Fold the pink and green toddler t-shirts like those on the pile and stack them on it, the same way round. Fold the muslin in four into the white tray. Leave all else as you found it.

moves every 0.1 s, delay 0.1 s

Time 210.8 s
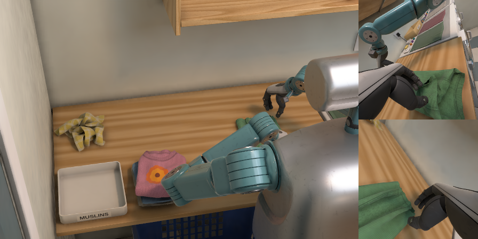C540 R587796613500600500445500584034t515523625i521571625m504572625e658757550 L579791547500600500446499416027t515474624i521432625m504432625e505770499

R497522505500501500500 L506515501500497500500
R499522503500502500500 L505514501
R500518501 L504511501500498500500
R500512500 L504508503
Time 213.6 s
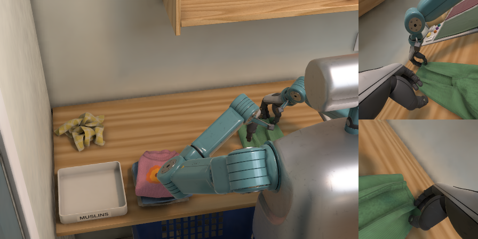C540 R585807615500600500447500585025t516527623i521567624m504568624e654759548 L561787574501600504471504404027t515474624i521432625m504432625e502766502

L489506548498495501500
Rt500499501m500499501 L490507545498495501500
Rt500498501i500501501 L492506534499497501500
L496504521500498501500
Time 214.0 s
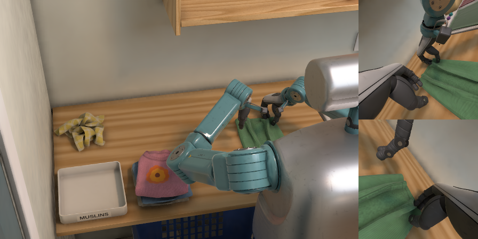C540 R585807615500600500447500585025t516527624i521567625m504568625e654759548 L556790593500600500478500402027t515474624i521432625m504432625e508761512

Rt500499500i500499500m500499500 L498502509
Rm500498500
hold
Rm500499500
L501501502t500502500i500498500m500498500
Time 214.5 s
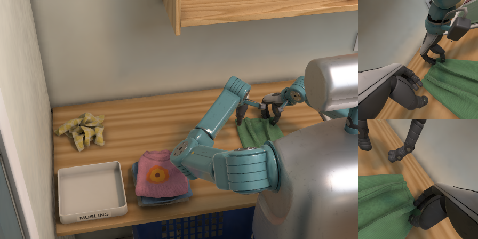C540 R585807615500600500447500585024t516527624i521566625m504566625e654759548 L555790596499600500479500402027t515474624i521432625m504432625e511760514

L503503507
L505505513500499500500
L506507517
L506510519500499500500
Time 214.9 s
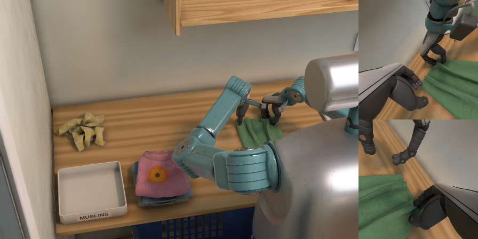C540 R585807615500600500447500585024t516527624i521566625m504566625e654759548 L556792599499600500480499402031t515476624i521430625m504430625e513759516

L506513518500498500500
L506514516
L505515514
L504517511501499500500
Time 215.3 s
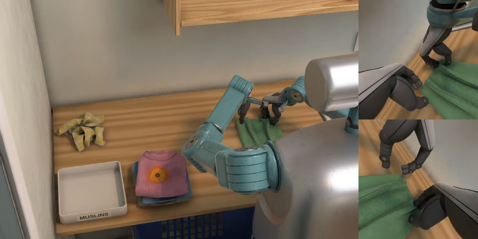C540 R585807615500600500447500585024t516527624i521566625m504566625e654759548 L559796607499600499482499402031t515476624i521430625m504430625e520758520

L503519508
L502520506
L501517503
L500511501
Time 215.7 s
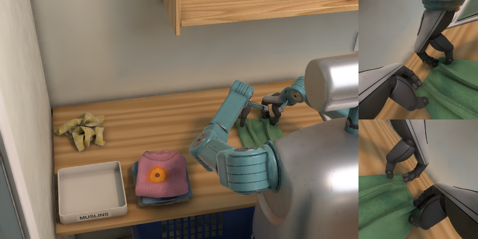C540 R585807615500600500447500585024t516527624i521566625m504566625e654759548 L560804611499600500483500402031t515476624i521430625m504430625e525758521

L500505500
hold
hold
R501502499t500501500i500499500m500499500 L499504498499500500500t500495500i500503500m500504500
R502503498t501511497i500492498m500496499 L499505497m500505500
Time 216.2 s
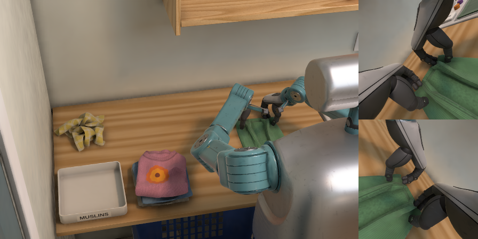C540 R585807615500600500447500585024t516527624i521566625m504566625e654759548 L560806611499600501482500402031t515476624i521431625m504430625e525759521

Rt502523493i500485496m500492498 L499505497t500495500i500503500m500505500
R502503498t503529488i499481493m501490496 L499504497t500495500i500503500m500505500
Rt502523490i499485494m501491496 L498504496i500503500m500505500
R501501498i499485494m500493497 L498505496t500496500i500503500m500505500
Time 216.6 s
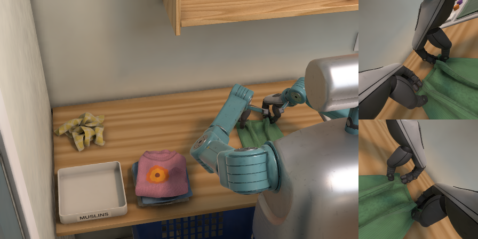C540 R586807614500600500447500585003t517540620i521558623m504559623e655760547 L560806610500600501482501402022t515471624i521434625m504436625e525759521

R502501498m500493498 L498505496t500496500i500504500m500505500
Rt502520491i500484494m500493498 L498505496t500496500m500505500
R501501499t502521491i500483494m500492498 L498505496t500495500i500504500m500505500
R501501498t502522490i500482493m500492497 L498505496t500495500i500504500m500506500
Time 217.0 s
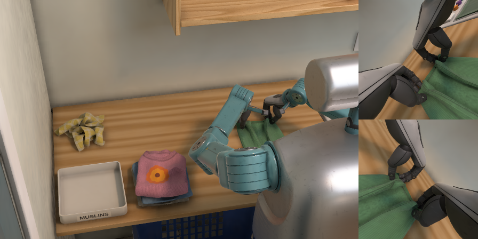C540 R586807614500600500447500585002t516541621i520558624m504557623e655760547 L560806609500600501482501402013t515467624i521437625m504441626e524760520

Ri500481492m501491497 Lt501495500i500505500m500506500
Rt503523489i501480492m501491497 Lt501494500i500505500m500507499
L497505498t501494500i500506500m500507499
R501502501t504524488m500491496 Lt501492500i500506500m501507499
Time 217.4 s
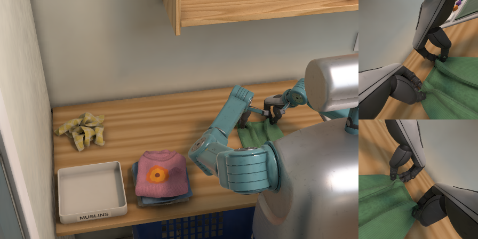C540 R586807613500600500447500585001t515541621i516557624m504556624e656761547 L560806609500600501482501402006t515464625i521440626m504446627e523760519

Rt504525488 Lt501494498i500503499m501504498
Ri503480491m501491496 Lt502481494i499511496m501508496
Rt504526488 Lt503468486i498520491m501513493
Rm501491496 Lt504461481i498524489m501516492
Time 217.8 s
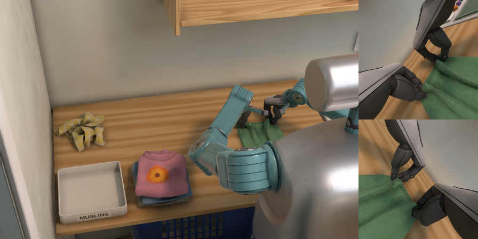C540 R586807613500600500447500585001t517540622i520557625m504555624e656761547 L560806608500600501482501402002t515462626i522442626m504448627e523760519

Ri493482492m500490496 Lm501516491
Rt501528487m500489495 Li499523489
R501499500 L499502498
R502494499500499500500i493482492m500489495 L499497498
